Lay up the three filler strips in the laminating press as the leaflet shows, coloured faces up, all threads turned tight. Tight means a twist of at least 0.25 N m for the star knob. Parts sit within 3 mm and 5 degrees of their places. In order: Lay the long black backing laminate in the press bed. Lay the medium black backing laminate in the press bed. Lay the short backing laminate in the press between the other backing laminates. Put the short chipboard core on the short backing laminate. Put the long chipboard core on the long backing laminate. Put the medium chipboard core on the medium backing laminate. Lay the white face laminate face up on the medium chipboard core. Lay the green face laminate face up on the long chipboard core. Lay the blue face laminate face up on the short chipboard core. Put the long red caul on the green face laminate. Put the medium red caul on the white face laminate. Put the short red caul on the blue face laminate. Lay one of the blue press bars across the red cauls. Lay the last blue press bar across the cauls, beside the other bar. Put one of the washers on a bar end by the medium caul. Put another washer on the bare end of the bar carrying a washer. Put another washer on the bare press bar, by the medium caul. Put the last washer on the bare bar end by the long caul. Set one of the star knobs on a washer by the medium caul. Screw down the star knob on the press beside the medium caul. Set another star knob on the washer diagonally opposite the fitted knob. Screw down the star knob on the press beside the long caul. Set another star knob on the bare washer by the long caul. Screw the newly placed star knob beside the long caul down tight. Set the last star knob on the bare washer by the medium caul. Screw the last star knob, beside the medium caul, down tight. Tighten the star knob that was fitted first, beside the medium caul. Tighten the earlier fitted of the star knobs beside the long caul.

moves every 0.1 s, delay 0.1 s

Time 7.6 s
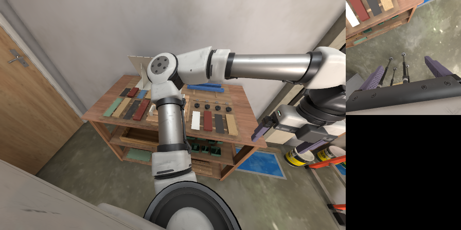C546 R577578296500600500595500470110e495539328

hold
B503502500
B511507500
B523513501
B534519501
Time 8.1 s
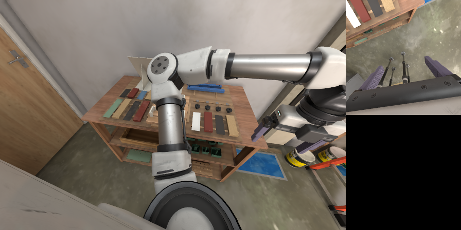C546 R577578296500600500595500469110e495539328

B543525501
B549529502
B553531502
B554532502
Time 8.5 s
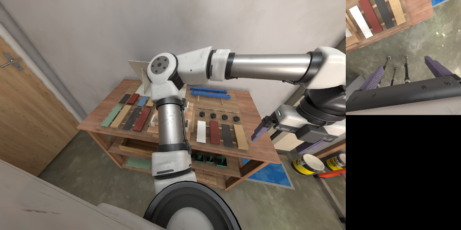C546 R577578296500600500595500469110e495539328

B553531501
B549529501
B543525502
B535520502
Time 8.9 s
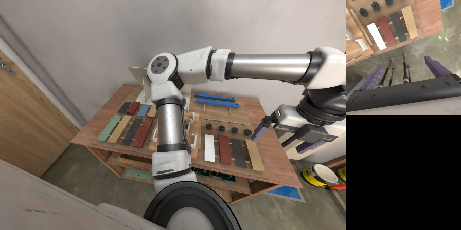C546 R577578296500600500595500470110e495539327

B526515501
B515509500
hold
hold
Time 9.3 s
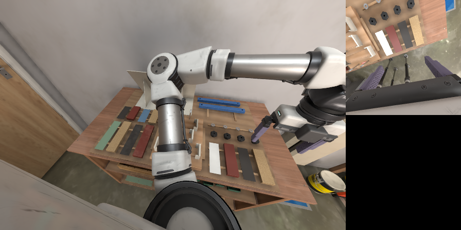C546 R577578296500600500595500470110e495539327

R493496507501492500460 B500500500
R483492520501483500460
R471488534500472500460
R463485541500463500500
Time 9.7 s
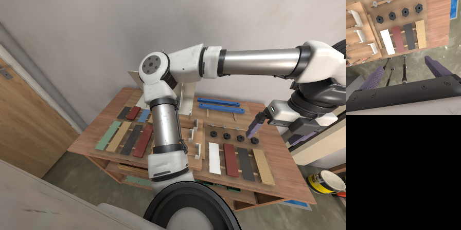C546 R570575304500600500600500494106e485537325

R459484545500459500460
R458485548500458500470
R459487549500458500500e461490474
R459489548501458500500e467489473
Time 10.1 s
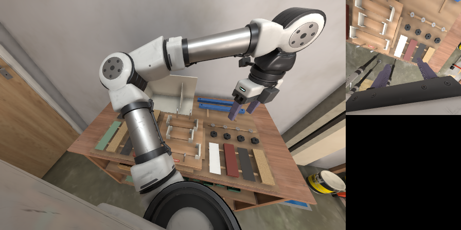C546 R552569324501600500584499554062e465534315

R458490549502458500500e473491476
R458491550502458500500e479503488
R458492550501458499500e484506492
R459494550501459499500
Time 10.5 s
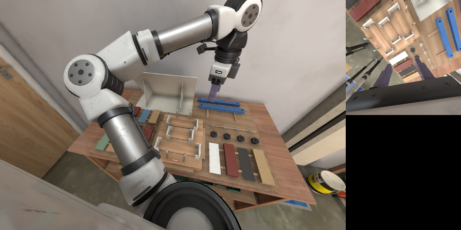C546 R533565345501600502535498594062e455534308

R459494551502459499500
R460495551502458499500
R460496552502458499500e500499499
R460497552502458498500e502507508
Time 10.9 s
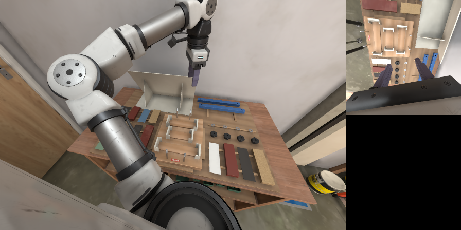C546 R514562367501600504472496596062e453532305

R460499552502458498500e506507511
R461500553502458498500
R463500553502459498500
R464501553502459497500
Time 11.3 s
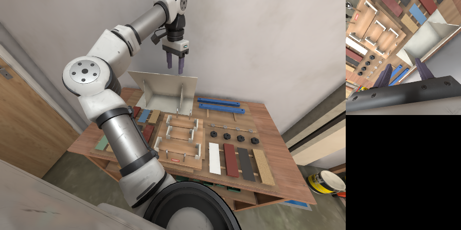C546 R496562390501600506420497560062e458535310

R467503550502462497500
R472503544502467498500
R481503533501476499500
R489502522501485499500
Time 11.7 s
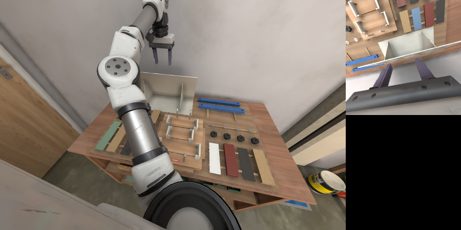C546 R482563407502600508401501515062e470537319

R495501512501493500500
hold
hold
hold
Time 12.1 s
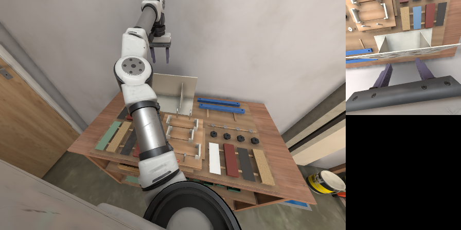C546 R481563410502600509400501508062e474538322

hold
R501500500500500500500
R498501494500500500496
R492502484
R484505470500501500500
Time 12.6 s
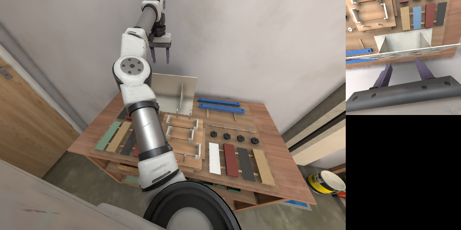C546 R480564408501600509400501508062e468537318

R476511456499501500500
R472519449498502500500
R470525448497502500500
R471529449497502500500
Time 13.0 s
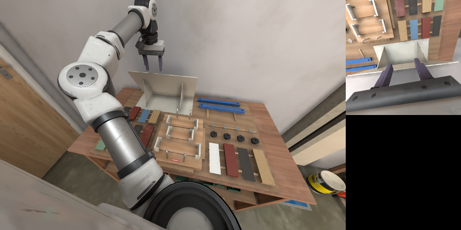C546 R470570389500600508401500511058e444537299

R471532451497502500500
R471536453496502500500
R472540456
R473543458497502500500
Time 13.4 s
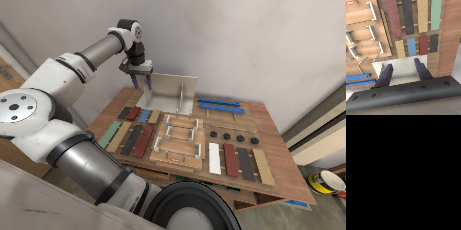C546 R458584368500600504401499513058e429543280

R474545460497502500500
R476547463497502500500
R478551467
R482551474499502500500
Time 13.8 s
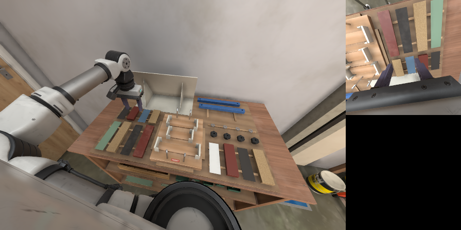C546 R447605351500600501401500516058e421553263

R486549480
R491541487
R496529494500501500500
R499516498
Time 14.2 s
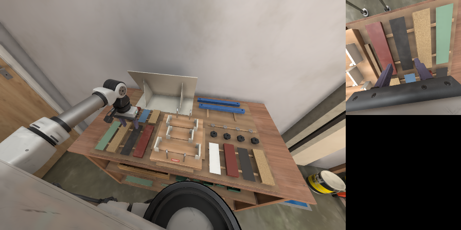C546 R442624343500600500402500518058e418561257

R500507499
hold
hold
hold
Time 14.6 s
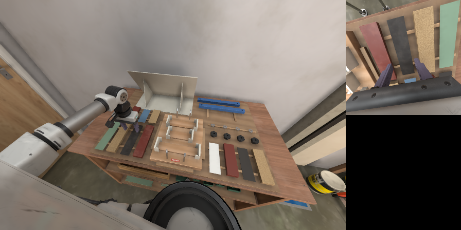C546 R442627343500600501402500518058e417562257

R499507500499500500504
R497516500
R498522500
R499524500
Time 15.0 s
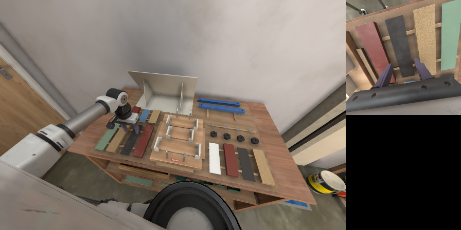C546 R441633343500600499402500518058e417565257

R500522500
R499519500
R500514499
R500510500
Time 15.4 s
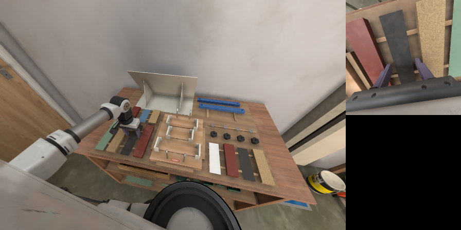C546 R441641343500600499402500518062e417569258

hold
hold
hold
R500500499500500499484
hold
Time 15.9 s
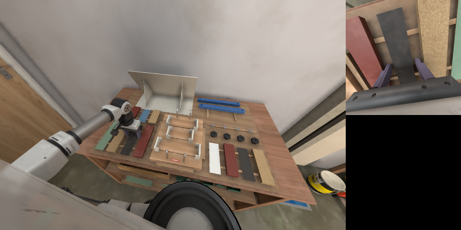C546 R441642343500600500402500518062e417570258

R500500500501500500500
hold
hold
hold
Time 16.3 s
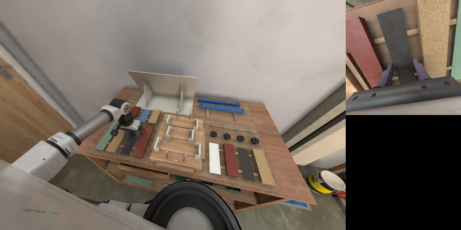C546 R441643343500600501402500518050e416570258

hold
hold
R500491500499500500500
R500480500499501500500
R504469499500507500500
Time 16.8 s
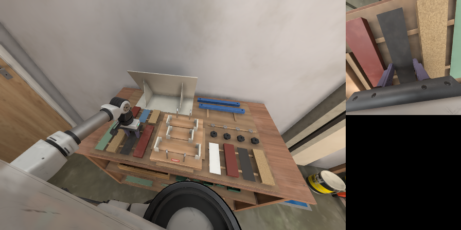C546 R441638343500600500402500519049e417567258

R512464496500514500500e502485498
R526467491500522500500e502487499
R538474486500528500500e502489500
R546481483499531500500e502491504
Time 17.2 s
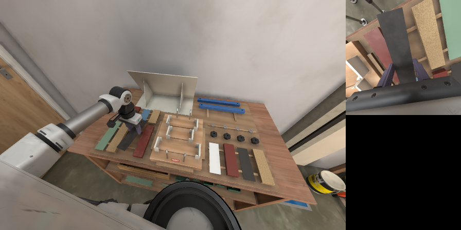C546 R452624340500600500412500548049e417561257

R549487482499531500500e502495508
R550491483500531500500
R550494483500531499500
R551496482499531499500
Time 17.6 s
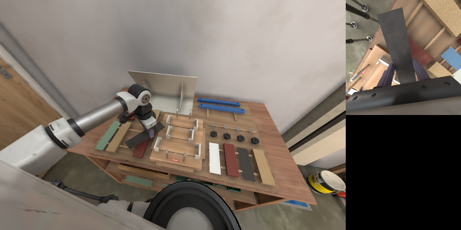C546 R474620332500600500444499583049e419559262

R551498482499531499500
R550501482500531500500
R549503482500531500500
R545505484499528499500
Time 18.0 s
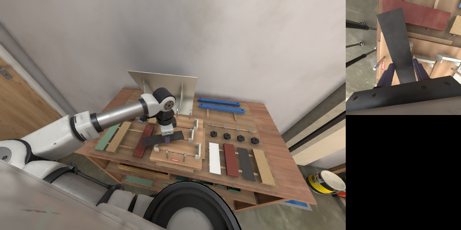C546 R496620325499600500488500599049e422559275

R539508486499524499500
R527509490500518499500
R515509494500512500500
R506506498
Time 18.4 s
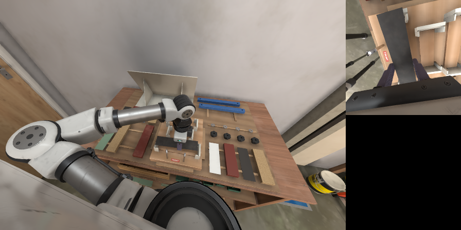C546 R508623321500600500517500599049e426561286

R502502500500501499500
hold
R500500500500500500500
hold
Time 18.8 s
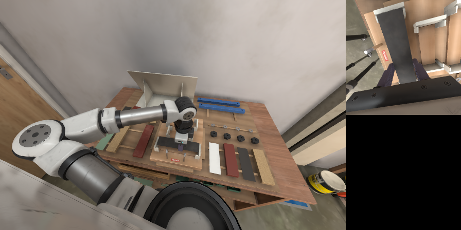C546 R509624321500600500518500598049e426562286

R499504499
R498508498
R498512499501500501500
R499515500
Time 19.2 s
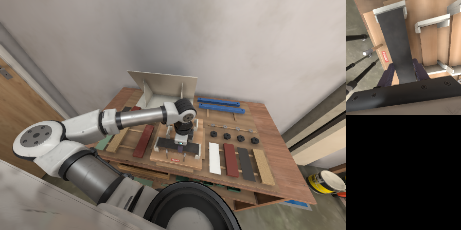C546 R508627320500600500518500598049e426563286

R500516500500500500500
R500514500
R500511500
R500508500
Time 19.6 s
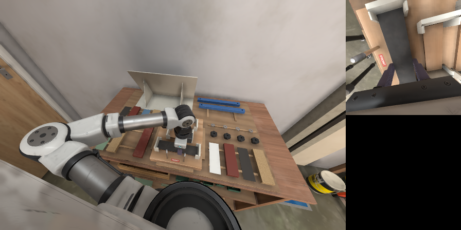C546 R508633320500600500518500598049e426566287

R500504500
hold
hold
R500500500500500500513
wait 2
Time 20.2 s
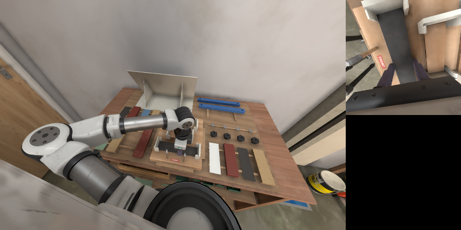C546 R508634320500600500518500598049e426566287

hold
hold
hold
hold
R500489500500500499500
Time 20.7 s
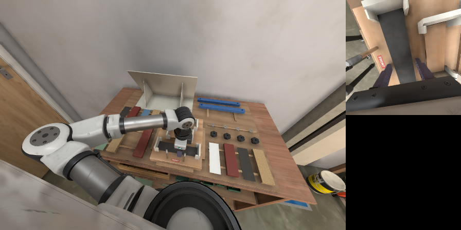C546 R508634320500600500518500598062e426566287

R500477500500501499495
R500464500500505500500
R503455500500510500500
R513450498499518500500
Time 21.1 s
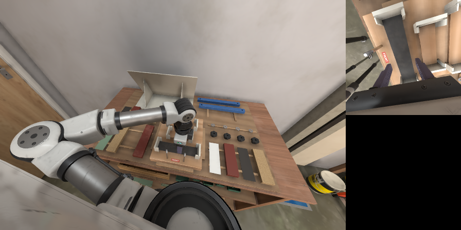C546 R509620320500600501526499597060e426560285

R525451495499525500500
R540463493500528500500
R552478491500528500500
R558493490500528500500
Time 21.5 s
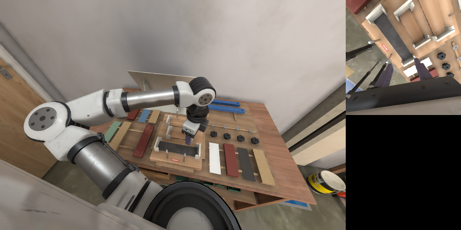C546 R525603318500600500561500579057e437552300

R559503489500528500500
R559511489500528500500
R558516489500528499500
R557519490500527499500
